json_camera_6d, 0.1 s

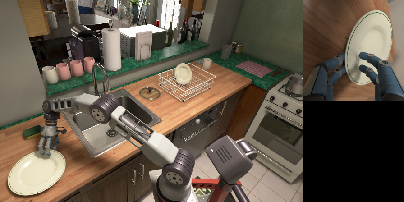R -568 280 1051, -11 99 3, -4 3 -100, 28, tips 18 -22 147, 18 22 147, -18 22 146, -18 -22 146. Base. Camera 920, 7 -80 -60
{"arm": {"position": [-0.568, 0.280, 1.051], "rotation": [0.994, 0.107, -0.034, -0.038, 0.029, -0.999], "gripper": 0.028, "thumb": [0.018, -0.022, 0.147], "index": [0.018, 0.022, 0.147], "middle": [-0.018, 0.022, 0.146], "ring": [-0.018, -0.022, 0.146]}, "base": [0.000, 0.000, 0.000]}

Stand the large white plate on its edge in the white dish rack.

{"arm": {"position": [-0.568, 0.283, 1.049], "rotation": [0.994, 0.107, -0.035, -0.038, 0.029, -0.999], "gripper": 0.028, "thumb": [0.018, -0.022, 0.146], "index": [0.018, 0.022, 0.146], "middle": [-0.018, 0.022, 0.146], "ring": [-0.018, -0.022, 0.146]}, "base": [0.000, 0.000, 0.000]}
